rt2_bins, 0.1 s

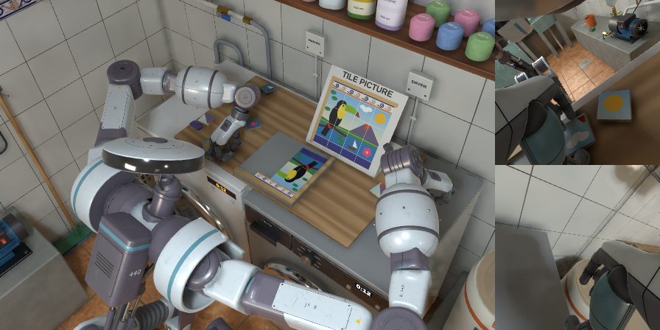R 703 -503 149, 1 -1 -100, 76 -65 1, 37, tips 23 18 142, 23 97 143, 9 54 93. L 560 213 20, 1 1 -100, 100 -8 1, 36, tips 22 -19 141, 23 -96 142, 9 -54 93. Base. Camera -248 -791 1314, 46 51 -73, 68 -73 -8

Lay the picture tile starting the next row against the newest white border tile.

0 128 128 128 128 128 128 175 128 128 128 128 128 128 128 128 128 128 128 124 128 128 128 185 128 127 126 128 126 130 128 128 128 128 128 128
